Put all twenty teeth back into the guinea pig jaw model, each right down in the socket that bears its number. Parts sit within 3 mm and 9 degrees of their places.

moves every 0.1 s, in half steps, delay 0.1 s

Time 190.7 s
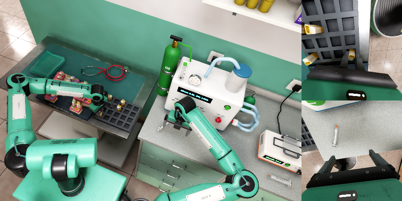C555 R560753386500600499593500464110e612713310 L456804436501600500440500420020e365731423

L500484498500500500495
L498466500500496500500
L494442503500488500500
L487434509500476500500e488470495
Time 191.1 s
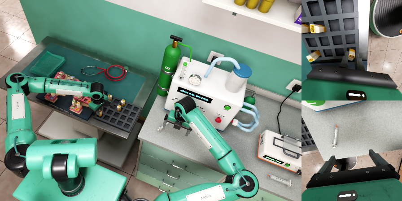C555 R560753386500600499593500464110e612713310 L455796436500600500443500418020e364728422

L482444516500460500500e488474495
L473464523500444502500e483482492
L469484529500430502500e483490492
L464496532500420500500
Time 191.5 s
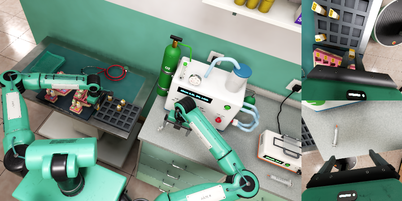C555 R560753386500600499593500464110e612713310 L451788440500600500473500404020e361724421

L462496534500418500500
L460500532500418500500
L462498534502416502500
L464500534500416502500e485498492
